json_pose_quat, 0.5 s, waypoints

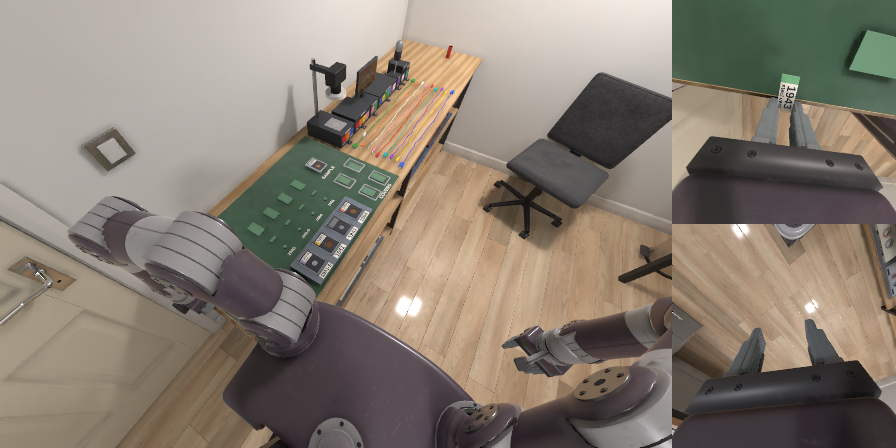R 334 -326 881, 0 0 -100, 46 89 0, 57. L -7 516 821, 0 0 -100, -2 -100 0, 20. Base. Head 31 56. Camera 1 38 1650, 48 29 -83, 52 -85 0
{"right": {"position": [0.334, -0.326, 0.881], "rotation": [0.002, 0.237, 0.972, 0.001], "gripper": 0.057}, "left": {"position": [-0.007, 0.516, 0.821], "rotation": [0.001, -1.000, 0.009, -0.002], "gripper": 0.020}, "base": [0.000, 0.000, 0.000], "head": [0.550, 0.979]}

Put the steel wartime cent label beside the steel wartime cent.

{"left": {"position": [0.000, 0.514, 0.837], "rotation": [0.002, -0.999, 0.035, -0.002], "gripper": 0.019}}
